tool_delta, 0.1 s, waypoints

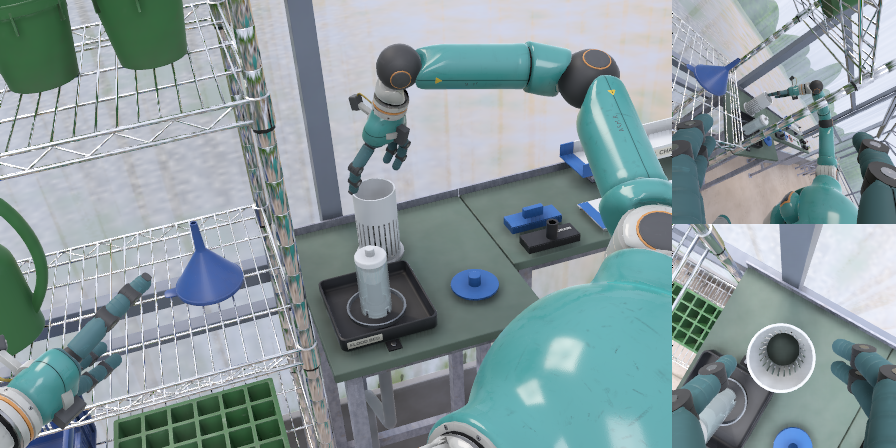R -15 679 1168, -25 94 24, 68 -1 73, 91, tips 0 -54 146, 12 53 147, -12 53 147. L -311 527 630, 43 10 90, 56 -81 -17, 126, tips 0 75 145, 12 -74 147, -12 -74 147. Base. Camera 858, -7 55 83, 99 12 0

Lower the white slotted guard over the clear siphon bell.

R487497533500500500488t500507500i500495500m500495500 L500500500500500500500 B500500500
